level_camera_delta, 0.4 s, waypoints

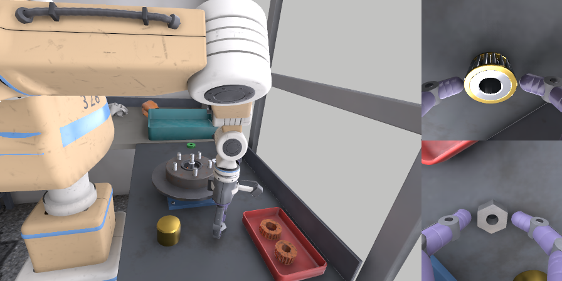R 56 411 429, 0 100 0, -25 0 -97, 42, tips 0 -30 146, 0 28 147. L 119 415 731, 16 98 -12, 57 0 82, 53, tips 0 35 134, 0 -35 134. Base. Camera 427, 3 38 92, 100 -8 0

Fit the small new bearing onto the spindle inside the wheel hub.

R500500500500500500501t500501499i500500500 L501499499500500500490t500495496i500505496 B500500500
